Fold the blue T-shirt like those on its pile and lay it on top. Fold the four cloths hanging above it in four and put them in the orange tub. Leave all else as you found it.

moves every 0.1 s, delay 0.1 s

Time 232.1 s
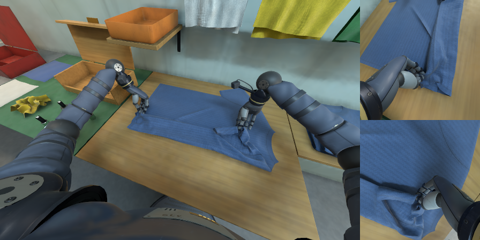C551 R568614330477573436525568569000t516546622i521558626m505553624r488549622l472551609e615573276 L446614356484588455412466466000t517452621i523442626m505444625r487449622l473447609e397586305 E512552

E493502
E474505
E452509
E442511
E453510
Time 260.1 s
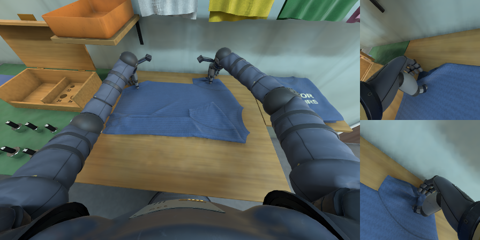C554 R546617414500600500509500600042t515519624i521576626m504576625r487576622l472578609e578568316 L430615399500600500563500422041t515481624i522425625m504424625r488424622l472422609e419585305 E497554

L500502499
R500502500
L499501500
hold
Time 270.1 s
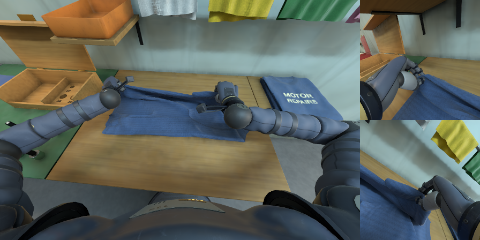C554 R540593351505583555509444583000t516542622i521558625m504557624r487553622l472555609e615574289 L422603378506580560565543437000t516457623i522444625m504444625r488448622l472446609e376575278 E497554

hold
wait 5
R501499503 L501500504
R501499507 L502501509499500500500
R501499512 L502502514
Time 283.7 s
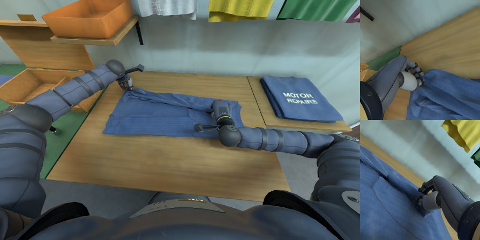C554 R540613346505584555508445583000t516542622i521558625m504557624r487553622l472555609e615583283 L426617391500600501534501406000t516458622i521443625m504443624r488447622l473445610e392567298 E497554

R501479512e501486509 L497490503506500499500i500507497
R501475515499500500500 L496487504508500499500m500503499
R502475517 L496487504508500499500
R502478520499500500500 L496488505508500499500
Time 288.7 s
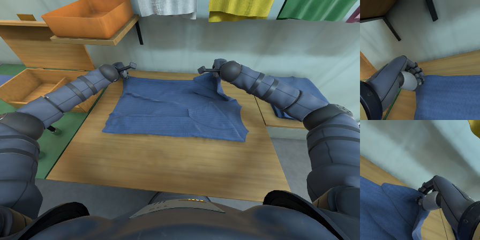C554 R545597394504592540508460591000t516542622i521558625m504557624r487553622l472555609e603569302 L421606405504591541535537414000t516458622i521443625m504443625r488448622l473446610e387569294 E497554

R502511516496500501500 L500503502499500500500
R502508513497500500500 L500503502
R501505509 L500501501499500500500
hold
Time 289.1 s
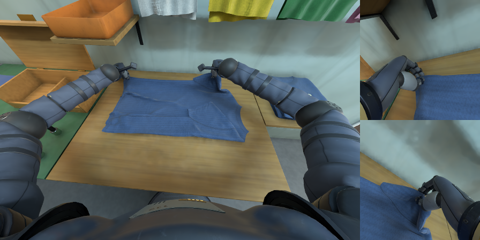C554 R545601400503594534509465593000t516542622i521557625m504557624r487553622l472555609e600570304 L421607406504592539535536413000t516458622i521443625m504443625r488448622l473446610e388569294 E497554

R500501500 L500500500
L500500500
R500500500
hold
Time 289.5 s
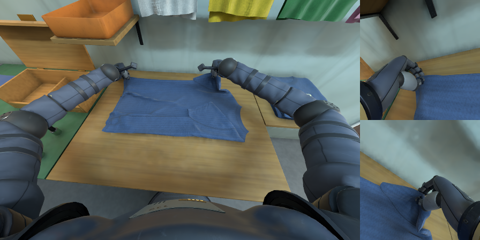C554 R546602401503594534509466594000t516542622i521557625m504557624r487553622l472555609e600570305 L421607406504592539535535413000t516458622i521443625m504443625r488448622l473446610e389569295 E497554

hold
R499497494501500500500 L499497496
R499494488502500500500 L499495492501500500500
R499492482504500500500 L498493487502500500500
R498491477505501500500 L499491483503500500500
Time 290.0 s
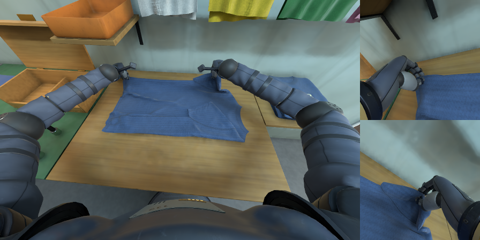C554 R545600398503593536509464593000t516542622i521558625m504557624r487553622l472555609e601570304 L421606404504592540535536414000t516458622i521443625m504443625r488448622l473446610e387569293 E497554

R497492474505500500500 L498492481503500500500
R498494473505500499500e513500489 L498493481502500500500
R498496473505500499500e512499490 L498495481502500500500
R497498473504500500500 L498496480502500500500e487496486
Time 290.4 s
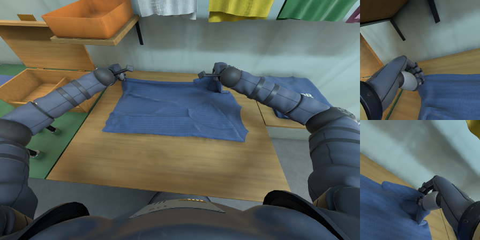C554 R544597386504589545508455589000t516542622i521558625m504557624r487553622l472555609e608571298 L420602395504590544535540415000t516458622i521443625m504443625r488448622l473446610e380569286 E497554

R497498473504500500500 L498497480502500499500
R498498473504500499500 L498496480502501499500
R498499473504500499500 L497499479502501500500
R498500473503500500500 L497499480502500500500
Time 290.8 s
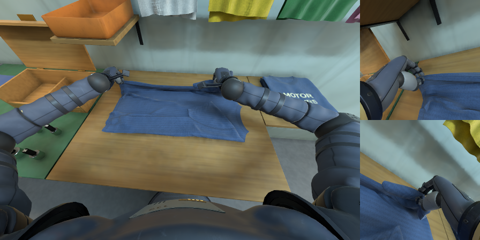C554 R543596374505586551508449586000t516542622i521558625m504557624r487553622l472555609e612573293 L419601386505588547535542416000t516458622i521443625m504443625r488448622l473446610e375568279 E497554

R497503473502500500500 L498501480502500500500
R497505474502500500500 L498503480502500500500
R497509475502500500500 L498506481503500499500
R497511477e503504494 L499508482503500499500
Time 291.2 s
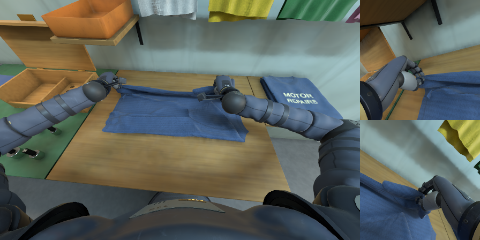C554 R542597364505584553508446584000t516542622i521558625m504557624r487553622l472555609e614574290 L418602379505587550535545418000t516458622i521443625m504443625r488448622l473446610e371568274 E497554

R497514478501500499500 L499510483502500500500
R498515479 L498512484
R498518480 L498514484
R498519482 L499515485
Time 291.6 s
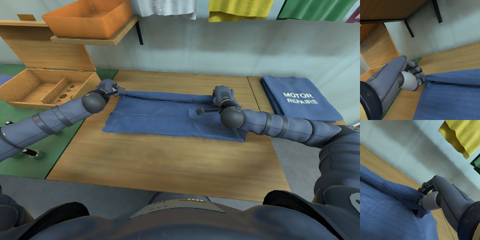C554 R541604354505584555508445583000t516542622i521558625m504557624r487553622l472555609e615579286 L417607371505585552535547419000t516458622i521443625m504443625r488448622l473446610e368570266 E497554

R498519485 L499515488
R498517488 L499515490e498501494
R499513492 L499512493e498499496
R500509495 L499508496
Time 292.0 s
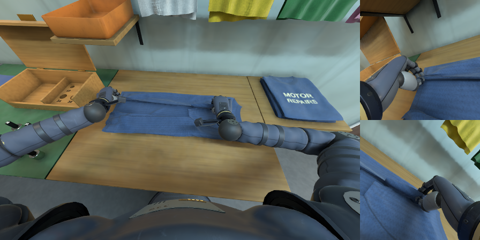C554 R540611349505584554508445583000t516542622i521558625m504557624r487553622l472555609e615582284 L417613366505585552535547419000t516458622i521443625m504443625r488448622l473446610e367571264 E497554

R500505498 L500504498
hold
hold
R500500500
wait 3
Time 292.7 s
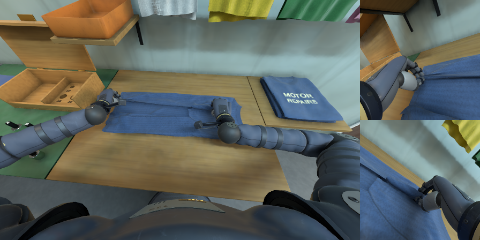C554 R540613348505584554508445583000t516542622i521558625m504557624r487553622l472555609e615583283 L417614366505585552535547419000t516458622i521443625m504443625r488448622l473446610e367571263 E497554

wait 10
L500499500499500500500i500508498
R500500500499500500500t500504499i500495499m500499500r500501500l500502500 L500498500497500500500t500496499i500505499m500501500r500498500l500499500
R500499500498500500500t500496501i500501500m500502500r500506500l500506500 L500498500495500500500t500505501i500500499m500497500r500494500l500494500
R500499500497500501500t499491502i500504500m500504501r500508500l500507500 L500499501494500501500t499509502i500496500m500495501r500491500l500492500
R500499500496500501500t499489502i500505500m500505501r500508500l500508500 L500499501493500501500t499510502i500495500r500492500
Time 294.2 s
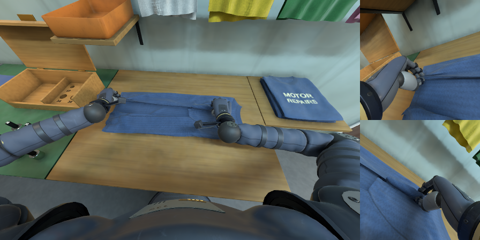C554 R540613348505585553508447584003t516540623i521558625m504558624r487557622l472559609e615582284 L417614366505588547535543417002t516460623i521443625m504442625r488444622l473442610e367570265 E497554

R500498501495500500500t499490502i500506501m500505501r500506500l500507500 L500499501492500501500t499510502i500493501m500495501r500493500l500493500
R500498501495500500500m500504500r500504500 L500499501492500501500t500506500
R500498500495500501500t500495500i500505500m500505500r500505500l500505500 L500499501491500501500t500506500i500495500m500495500r500495500l500493500
R500498500495500501500t500498500i500502500m500502500r500503500l500502500 L500499500490500501500t500502500i500498500m500497500r500498500l500497500
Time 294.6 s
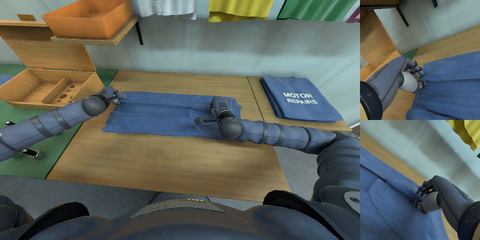C554 R540612348505588547508452588019t515530625i521564626m504564625r487564622l472566609e615581285 L417614366504592538535534413018t515470625i521436625m504437626r488436622l472435610e368568267 E497554

R500496501494500500500t500495500i500505500m500505500r500505500l500505500e500492506 L500500499489501501500t500503500i500497500m500496500r500496500l500496500
R500494502493500500500t500497500i500503500m500503500r500503500l500503500 L500500498488503502500t500502500i500497500
R500492502493500501500t500495500i500505500m500505500r500505500l500505500 L499501497486505502500
R500491502492500501500t500498500i500502500m500502500r500502500l500502500 L499501494486506502500t500502500i500498500m500498500r500498500l500498500
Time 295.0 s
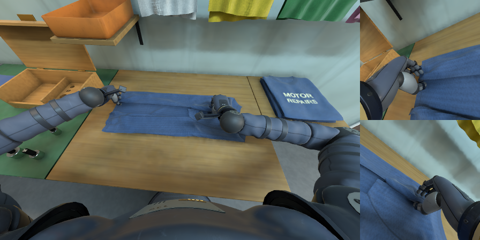C554 R540611348504592539509460591028t515525625i521569626m504569625r487569622l472571609e615578287 L417614365502597522532520408026t515474624i521433625m504432626r488432622l472430610e369566270 E497554

R501490503491500501500t500495500i500504500m500504500r500505500l500505500 L500501492487507502500
R500490505490500501500t501497500r500502500l501503500 L500501490488508502500
R500490508488500501500t501496500i500504500m500504500r500504500l501504500 L499501488491508501500
R500491512485500501500 L498500485494507500500
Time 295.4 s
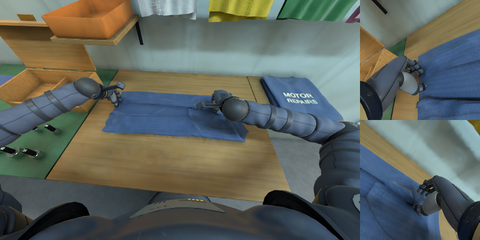C554 R540607349502596527509473596037t515521625i521573625m504573625r487574622l472576609e614575289 L416615361500600503522502402029t514475624i521431625m504431626r488430622l472428610e370564273 E497554

R501493515484500501500t500497500i500502500m500502500r500503500l500502500 L498500484496506500500
R501494518485500501500 L498499484497506500500t501502500i500498500m500498500r500499500l500498500
R501497519485500502500i500501500m500501500 L499497485499507499500
R501500519485500502500 L498493486500509499500t500504500i500497500m500497500r500497500l500497500
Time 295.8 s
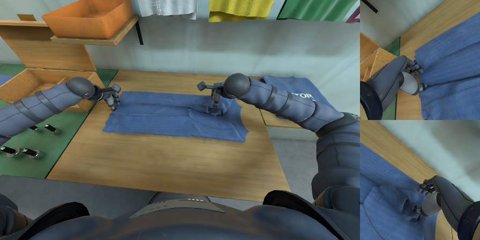C554 R540604356500600502509498600043t515518625i521576626m504576625r487577622l473578609e609571297 L415614353500600495511495401031t515476624i521430625m504429626r488429622l472427610e366561267 E497554

R501501518486500501500e488492514 L499486488501510500500
R501503516488500501500 L500481491502509500500t500503500i500497500m500498499r500497500l500497500
R501504513491500501500 L499481493502508500500
R500504511493500501500 L499483494502507500500m500498500
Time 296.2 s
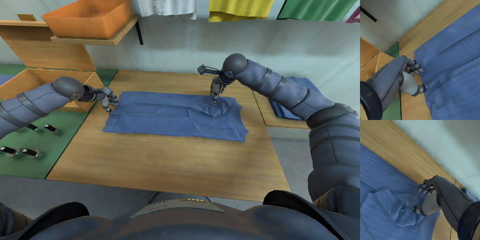C554 R541605362498599483509517598044t515517625i521576626m504576625r487577622l473578609e605568301 L415609349500600497499497400037t515479624i521427625m504427626r488427622l472425610e364559262 E497554

R500503508496500500500 L500487496502505500500t500501500m500499500r500499500
R500502505497500500500 L500491498501503500500
L500495499
hold
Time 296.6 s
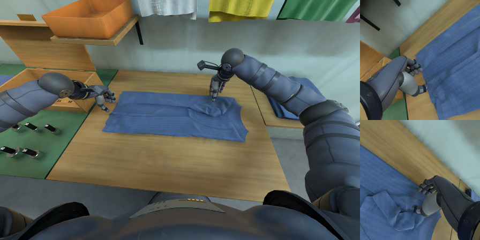C554 R540606365498597475509525596044t515517625i521576626m504576625r487577622l473578609e602568304 L415603347500600500491500400039t515480624i521426625m504426625r488425622l472423610e363557259 E497554

hold
R500504496
R499508493499500500500
R498511488
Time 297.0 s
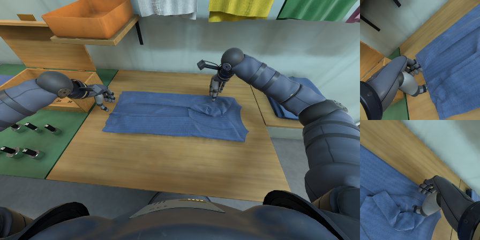C554 R540607364498597475509525596044t515517625i521576626m504576625r487577622l473578609e602569303 L415603347500600500491499400039t515480624i521426625m504426625r488425622l472423610e363557259 E497554

R498512484498500500500
R498510481
R498507480
R498504479
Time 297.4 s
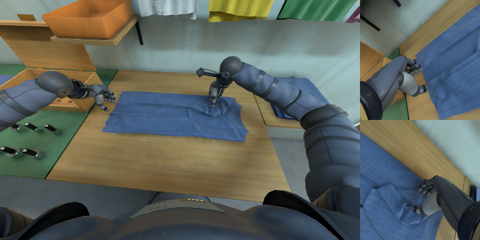C554 R539612357498596473509527596044t515517625i521576626m504576625r487577622l473578609e605572300 L415603347500600499491499400039t515480624i521426625m504426625r488425622l472423610e363557259 E497554

R498502478
R498501478
R498500477
R498500477
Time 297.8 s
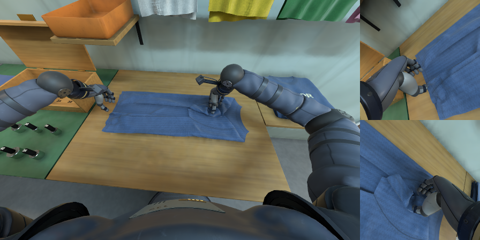C554 R538613348497596473509527596044t515517625i521576626m504576625r487577622l473578609e608573297 L415603347500600499491499400039t515480624i521426625m504426625r488425622l472423610e363557259 E497554

R498500478
R498501478499500500500
R498501477e506498495
R498501477
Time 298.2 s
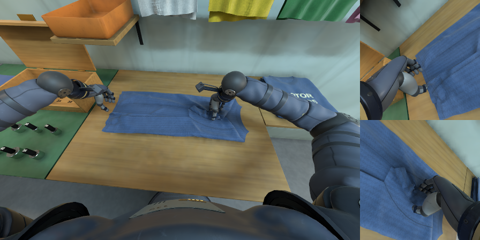C554 R538613339497596473509527596044t515517625i521576626m504576625r487577622l473578609e609573295 L415603347500600499491499400039t515480624i521426625m504426625r488425622l472423610e363557259 E497554

R498500478
R498500478
R498500478
R498500477
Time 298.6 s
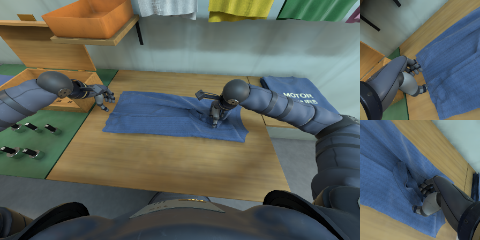C554 R537613329497596472509528596044t515517625i521576626m504576625r487577622l473578609e612573293 L415603347500600499491499400039t515480624i521426625m504426625r488425622l472423610e363557259 E497554

R498500478
R498495480
R498490483
R499486488
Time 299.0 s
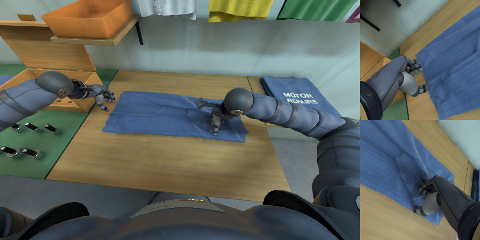C554 R536612320497596472509528596044t515517625i521576626m504576625r487577622l473578609e613574292 L415603347500600499491499400039t515480624i521426625m504426625r488425622l472423610e363557259 E497554

R499485492
R499487495e499490505
R500491497e500488504
hold
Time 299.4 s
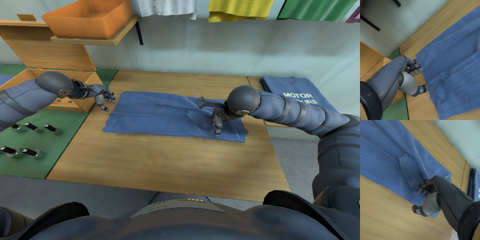C554 R535606316497596472509528596044t515517625i521576626m504576625r487577622l473578609e612571293 L415603347500600499491499400039t515480624i521426625m504426625r488425622l472423610e363557259 E497554

hold
R500500500
hold
R500499501
R501499507
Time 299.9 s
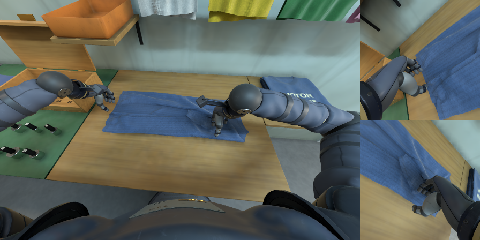C554 R535605315497596472509528596044t515517625i521576626m504576625r487577622l473578609e613569294 L415603347500600499491499400039t515480624i521426625m504426625r488425622l472423610e363557259 E497554

R501498514
R502498523
R503498530
R503499533
